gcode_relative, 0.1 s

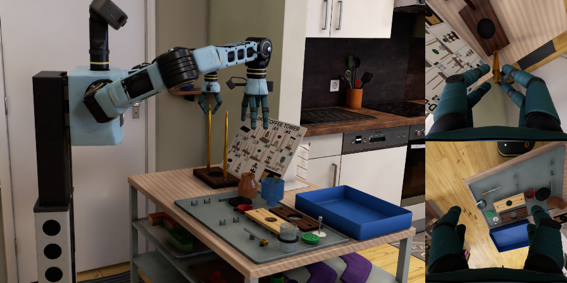R 524 -231 1214, 0 0 -100, 0 100 0, 112, tips 19 -66 131, 19 66 131, -19 66 131, -19 -66 131. L 512 490 1119, 0 0 -100, -96 29 0, 18, tips 19 17 130, 19 -18 131, -19 -17 131, -19 17 131. Base. Camera 126 -1712 1509, 17 96 -23, 98 -17 3

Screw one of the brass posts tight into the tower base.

T2 G91 G1 X-3.9 Y-1.4 Z-0.2 A0.0 B0.1 C12.8 S18.3
